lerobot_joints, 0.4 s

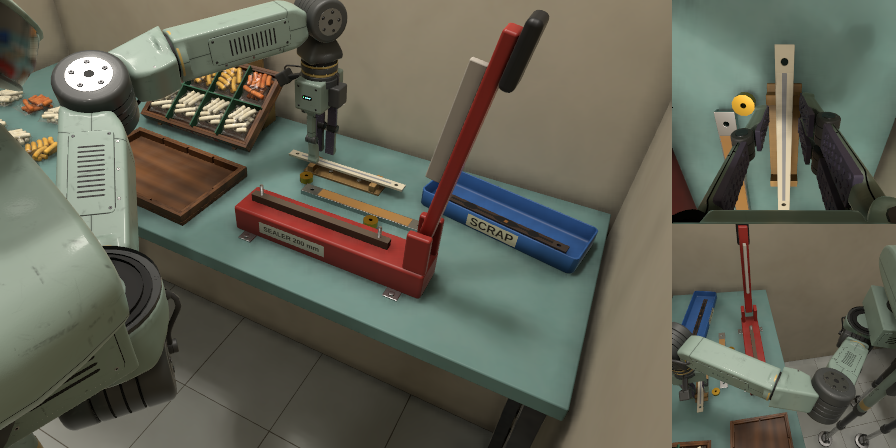R joints -69 113 88 80 67 95 -122, 734 245 51, 0 0 -100, 95 32 0, 30. Torso joints 487. Base. Camera 157 -396 577, 54 55 -64, 73 -68 3
{"j1.pos": -68.7, "j2.pos": 113.1, "j3.pos": 88.0, "j4.pos": 80.3, "j5.pos": 67.4, "j6.pos": 95.5, "j7.pos": -121.6, "grip.pos": 25, "t1.pos": 487.3, "forward.pos": 0.0, "left.pos": 0.0, "turn_left.pos": 0.0}

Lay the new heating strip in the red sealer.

{"j1.pos": -68.9, "j2.pos": 112.8, "j3.pos": 88.3, "j4.pos": 81.1, "j5.pos": 67.7, "j6.pos": 94.9, "j7.pos": -121.8, "grip.pos": 24, "t1.pos": 487.3, "forward.pos": 0.1, "left.pos": 0.0, "turn_left.pos": 0.0}
